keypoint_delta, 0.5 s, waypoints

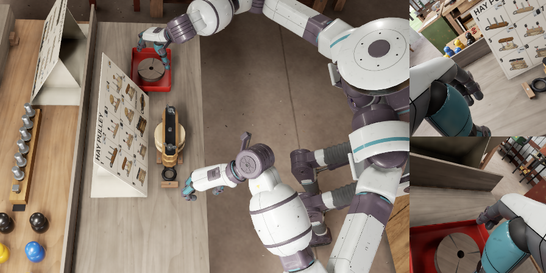R -79 1406 1190, 0 100 0, -75 0 66, 119, tips 21 -12 152, 34 127 155, 9 128 154. L 108 1302 579, 0 100 0, 99 0 15, 50, tips 21 -23 153, 33 -93 155, 9 -93 154. Base. Camera 1507, 7 86 51, 100 -8 0

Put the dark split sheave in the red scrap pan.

R584434522522499542479501455t500500500i500500500m500499500 L500499501496501499505501500t500500500i500500500 B500500500
